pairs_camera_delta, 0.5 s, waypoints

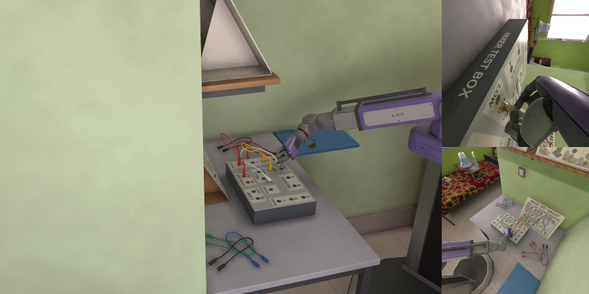R 228 64 2078, -80 51 32, -6 47 -88, 0, tips 19 38 104, 19 57 104, 7 33 70, -8 29 64, -18 31 57. Base. Camera 1928, 0 -88 -47

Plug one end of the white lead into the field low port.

position x=+1 y=+10 z=+4 thumb thumb_x=+2 thumb_y=+19 thumb_z=-13 index index_x=+4 index_y=-15 index_z=-11 middle middle_x=+0 middle_y=+0 middle_z=+0 ring ring_x=+0 ring_y=+0 ring_z=-1 little little_x=+1 little_y=+0 little_z=+1
